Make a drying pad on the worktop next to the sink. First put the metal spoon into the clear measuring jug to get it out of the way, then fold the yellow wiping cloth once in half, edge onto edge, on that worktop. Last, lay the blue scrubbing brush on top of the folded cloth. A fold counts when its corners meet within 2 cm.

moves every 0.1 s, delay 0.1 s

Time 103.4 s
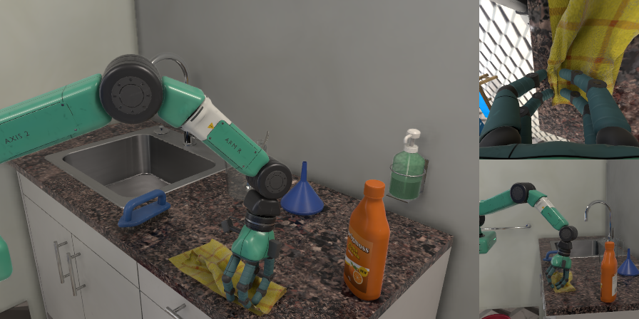C523 R505653435484597480562526574021t518471647i518508646m482508647r482478646e456546435

hold
Rr500496500
hold
hold
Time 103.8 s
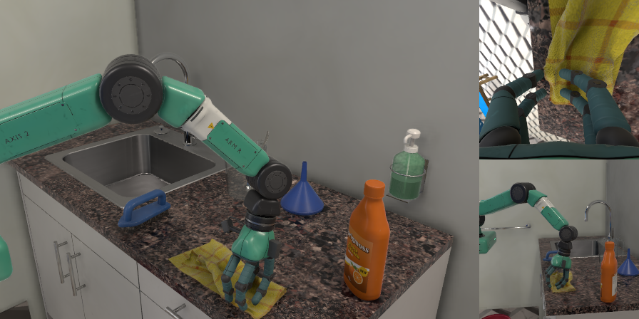C523 R505653435484597480562526574023t518469647i518508646m482508647r482469647e456546435

R501494502501500499500
R502487504502500498500
R503482506503500498500
R504482509504500497500
R506484516506500495500
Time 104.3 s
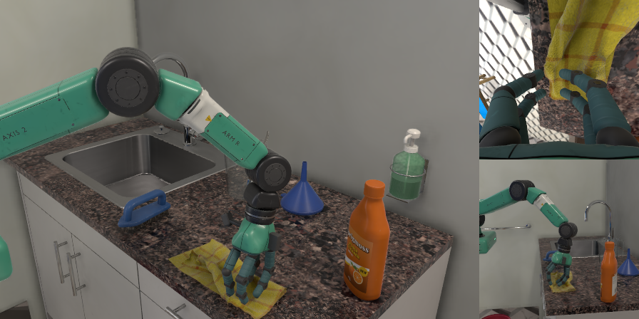C523 R506647437486598483562522575023t518469647i518508646m482508647r482469647e454541435

R507487523507500494500
R508490526508500493500
R509492526508500493500
R507494522507500495500
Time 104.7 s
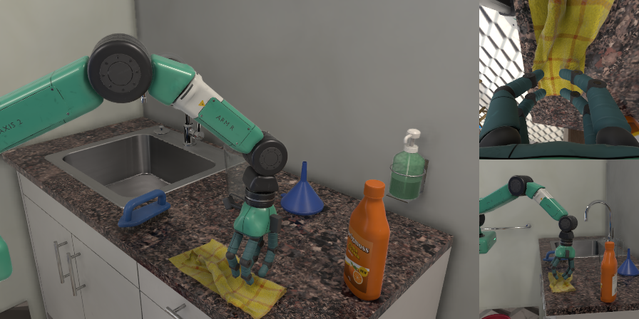C523 R509642446495600493564508577023t518469647i518508646m482508647r482469647e452536437

R505495516506500496500
R503497509
hold
hold
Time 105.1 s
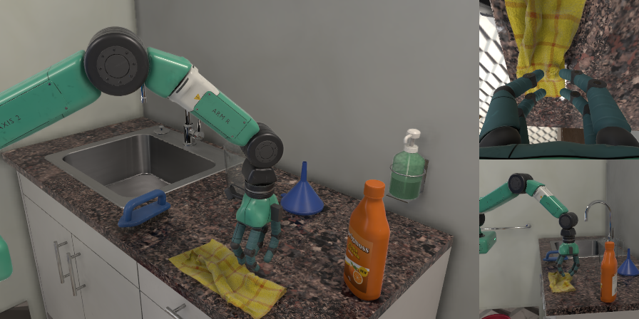C523 R511640452500600500564500577023t518469647i518508646m482508647r482469647e451535438

hold
R503503499498500502500
R507507499495499503500
R512512500491498505500
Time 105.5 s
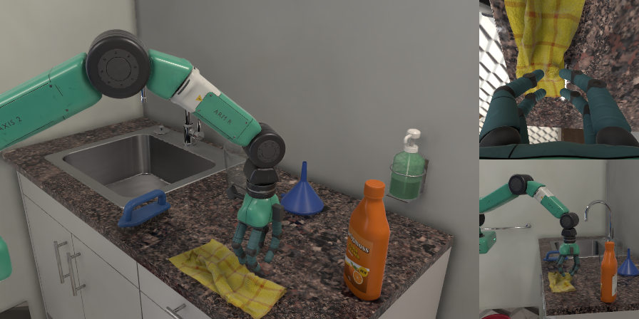C523 R513642452498600497563504577023t518469647i518508646m482508647r482469647e452538439

R515514500488498507500
R515515499487498507500
R515514499487498507500
R513513499489497506500
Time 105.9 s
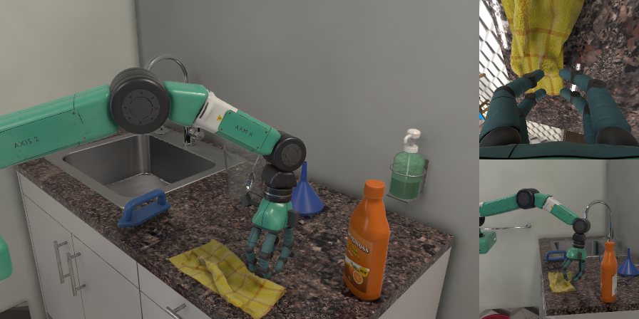C523 R519647451488597479560524576023t518469647i518508646m482508647r482469647e458560444

R509511499492498504500
R505510498496499502500
R502510498
R500509497
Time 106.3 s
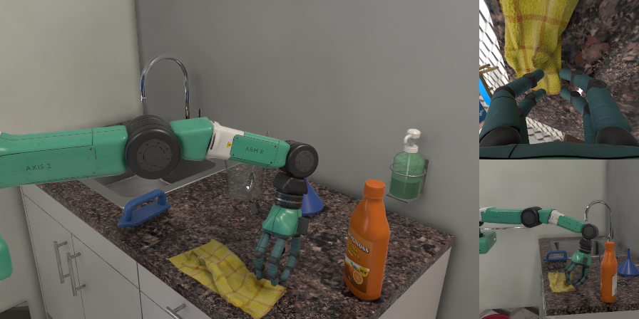C523 R521652450484595472557532576023t518469647i518508646m482508647r482469647e460578446

R499505496
R499502497500500500500
R499501498
hold
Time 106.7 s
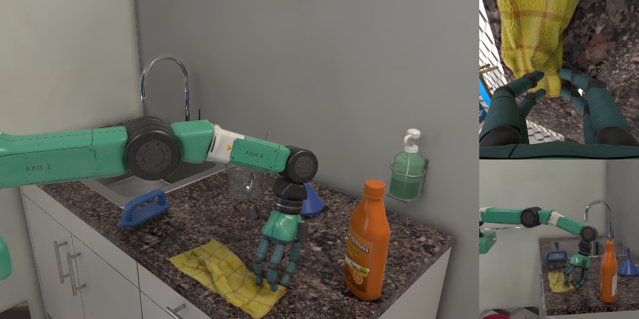C523 R520654449484595472557532576023t518469647i518508646m482508647r482469647e460576445

hold
Rt500503500r500503500
Rt500516500r500511501
Rr500511501
Rr500512500
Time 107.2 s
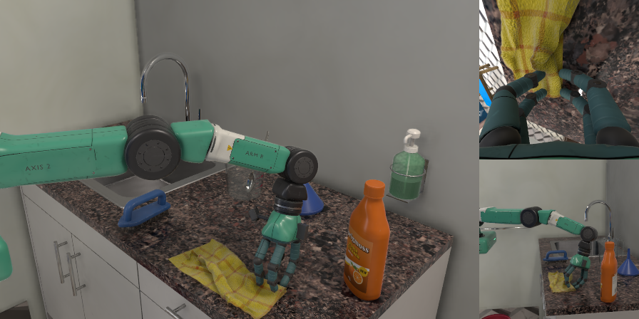C523 R520654449484595472557532576013t518479647i518508646m482508647r482475647e460576445

Rr500509499
hold
hold
hold
